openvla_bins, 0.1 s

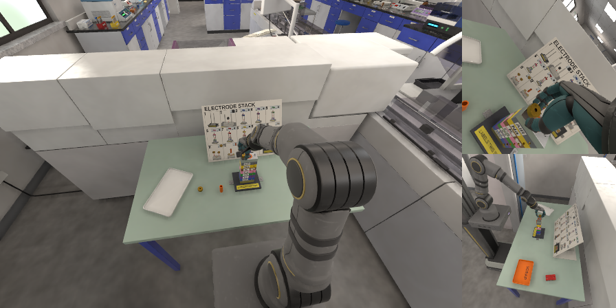R 55 2 745, 1 67 74, -33 -70 64, 27, tips 13 20 104, 20 59 105, 6 59 105. Base. Head -8 48. Camera 762, 0 -67 -74

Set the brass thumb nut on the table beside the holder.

128 128 128 127 143 144 85 128 128 128 128 128 128 128 128 128 128 128 128 128 128
